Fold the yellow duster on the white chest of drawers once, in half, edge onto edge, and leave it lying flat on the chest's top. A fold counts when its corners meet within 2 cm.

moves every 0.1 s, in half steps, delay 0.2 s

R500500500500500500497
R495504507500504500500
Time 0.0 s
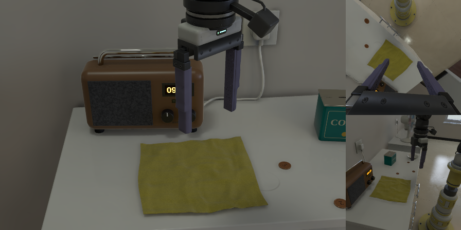C530 R512581392500600500424500435080e562494345

R486510518500508500489
R470522535500516500500
R457532551500524500491
R448542563500530500500
R443548567500534500491
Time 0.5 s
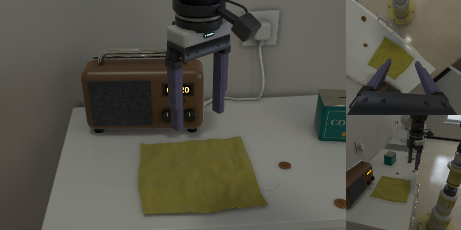C530 R509583396500600500420500440068e559497348

R443556567502534501500
R447560564502534501493
R452564558502532501500
R459566550502530501495
R469564537499526502500
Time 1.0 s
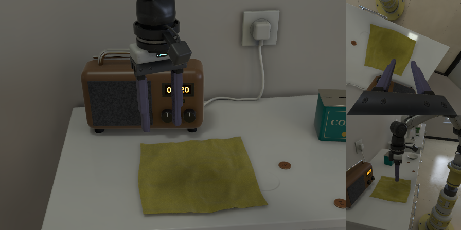C530 R493598415501600500405501470043e544514364

R479560524499522502500
R489548515502518501500
R495532507502512501500
R497516501
R500506500500500500497
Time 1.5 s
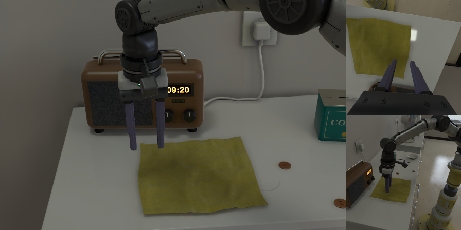C530 R487614423500600500400500491038e536530373

R500500500500500500500
R500500500
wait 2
R500502500
R496512500
R494526500
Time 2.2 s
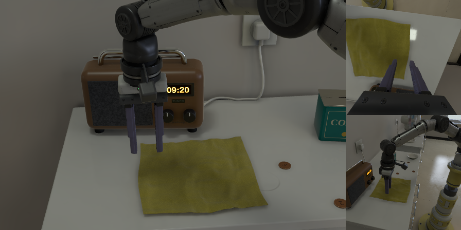C530 R487615423500600500400500492035e536531373

R492542499501500498500
R491550501
R494550500501500498500
R497544501501500498500
R500532500
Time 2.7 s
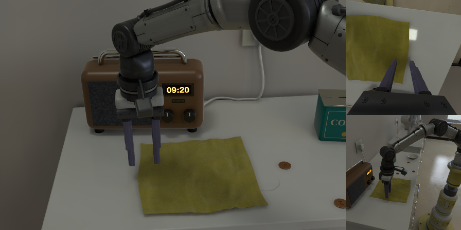C530 R485623423501600500400501492035e533536375

R500520500
R500510500
hold
hold
R503506499498500499493
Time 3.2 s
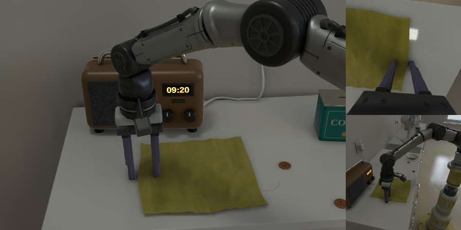C530 R484630423502600501400502492035e532540376

R507506499498500499486
R509506499
R509506499500500500492
R511506500
R509506499500500500495
R511506500
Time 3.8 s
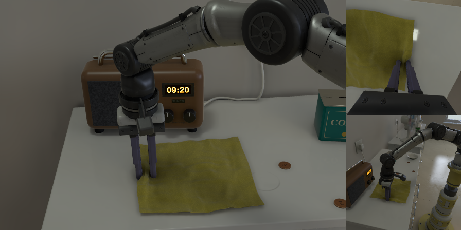C530 R486630423502600500400502492013e532540376

R509506499498500499495
R512506498
R512506498
hold
hold
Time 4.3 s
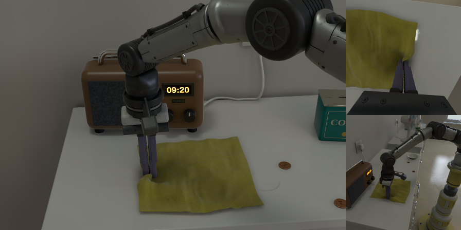C530 R487630423502600500400502492002e533538376

hold
R504494500500500506500
R506482500499500517500
R508468501497500533500
R515462500495500548500
R525462502496502557500
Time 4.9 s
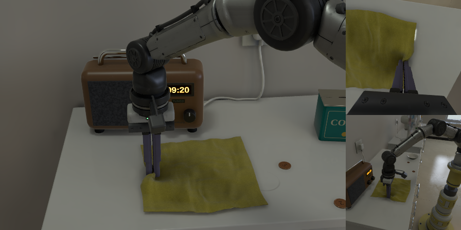C530 R489630423498600500400498492002e536534376

R537468505496502557500
R548476505496500550500
R556482506497500542500
R566492508499500532500
R572500509499498523500
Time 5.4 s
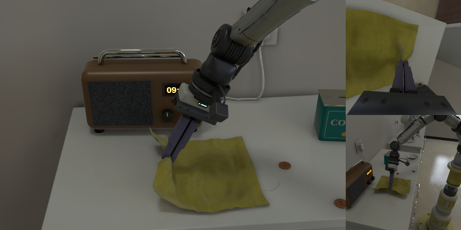C530 R497620424451587496413451494002e557521377

R578506507499498513500
R578508507
R573510507
R565510506
R550510506
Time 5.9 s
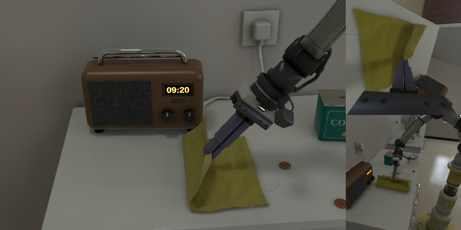C530 R515620426435576496424435495002e573520380

R533508503
R517506501
hold
R500500500
hold
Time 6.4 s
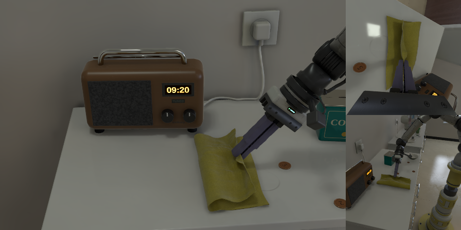C530 R529622427436576495424436494002e579521382

hold
hold
R500500500
R509504499500502500500
R518508499
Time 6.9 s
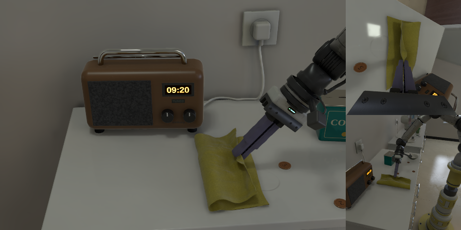C530 R529622427436577495424436494002e579521382

R522514499500502500500
R523518501500502500500
R517518501500502500500
R509514499500502500512
R504506500
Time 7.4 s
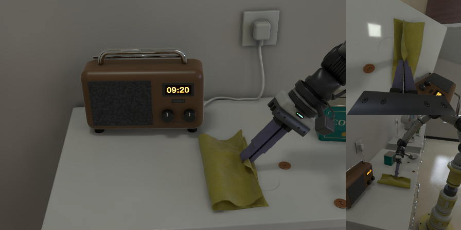C530 R533625427436577496423436495002e581522382

R502496501500500500523
R502490501
R504492500
hold
hold
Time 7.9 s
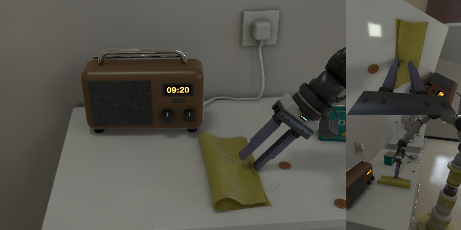C530 R535626427436577497423436496028e582522382

hold
R509492499500500494507
R517480501500500485521
R521464502502500475500
R522454500502500468515
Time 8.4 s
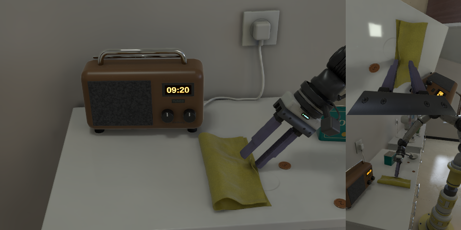C530 R536625427437578497422437496035e582521382

R517448501502500464500
R513446501500500463513
R506448500501500466500
R504454500502500470504
R504466500500502478500
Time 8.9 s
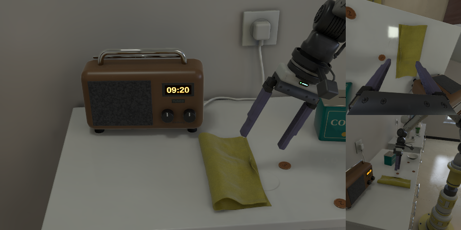C530 R541612427462592498408462495076e578509373

R502480501500502485500
R500490500
R500498500
hold
hold
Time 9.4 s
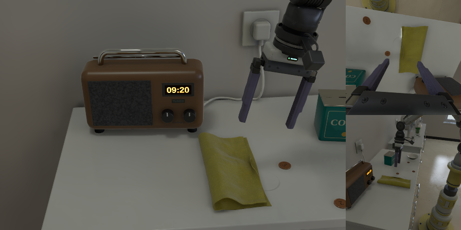C530 R542604427480598499402480496080e574505369

R500500500
hold
hold
hold
hold
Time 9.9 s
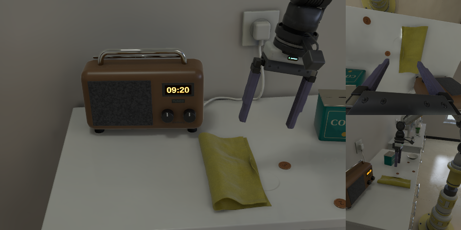C530 R542604427479598499402479496080e575505369

hold
hold
hold
hold
hold
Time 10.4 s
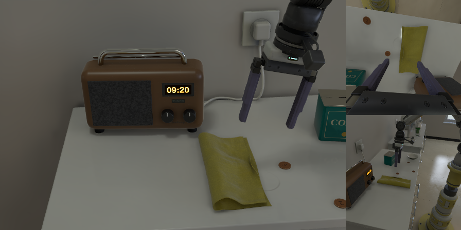C530 R542604427479598499402479496080e575505369

done
